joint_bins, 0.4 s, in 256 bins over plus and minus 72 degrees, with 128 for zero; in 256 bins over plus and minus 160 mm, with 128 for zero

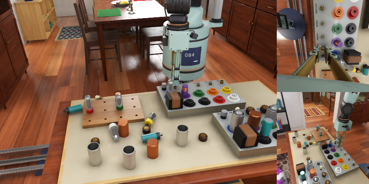R joints 24 35 134 1 11 74, 526 -222 98, 1 0 -100, 99 -16 1, 15. Torso joints 154. Base. Camera 1454 -517 617, -85 11 -52, 15 99 -3

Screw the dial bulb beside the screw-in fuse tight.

129 128 128 133 128 187 14 128 128 128 128
